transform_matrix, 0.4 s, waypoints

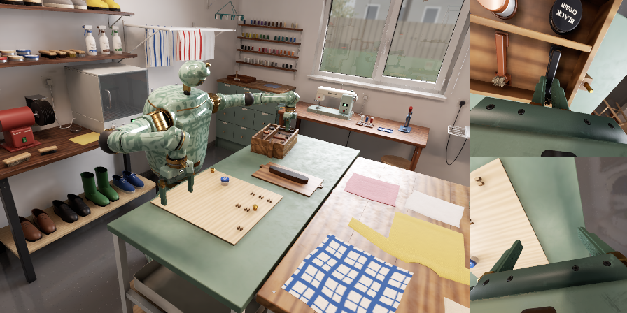R 432 -527 174, 1 0 -100, -21 -98 0, 110. L 461 606 107, 1 0 -100, -4 100 0, 13. Base. Camera 1003 -1245 757, -40 81 -42, 88 47 7
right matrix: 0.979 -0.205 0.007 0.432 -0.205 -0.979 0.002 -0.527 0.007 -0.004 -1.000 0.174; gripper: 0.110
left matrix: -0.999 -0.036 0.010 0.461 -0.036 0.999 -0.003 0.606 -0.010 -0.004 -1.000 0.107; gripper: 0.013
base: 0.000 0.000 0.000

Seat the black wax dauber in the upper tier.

left matrix: -0.999 -0.033 0.014 0.461 -0.033 0.999 -0.003 0.606 -0.014 -0.004 -1.000 0.087; gripper: 0.007
